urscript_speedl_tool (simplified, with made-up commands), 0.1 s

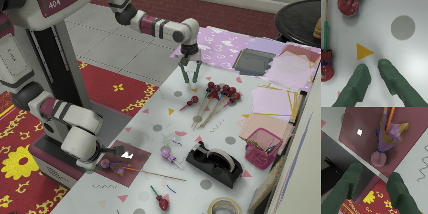R -243 737 557, -2 89 46, -27 44 -86, 37. L 69 775 966, 2 98 -19, -100 3 5, 13. Camera 813, -5 69 72, 100 7 0

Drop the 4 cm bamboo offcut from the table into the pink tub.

right: speedl(in_tool([0.000, 0.000, 0.000, 0.00, 0.00, 0.00]), a=5)
right: rq_move(161)
left: speedl(in_tool([-0.011, 0.002, 0.003, 0.06, 0.06, -0.90]), a=5)
left: rq_move(222)
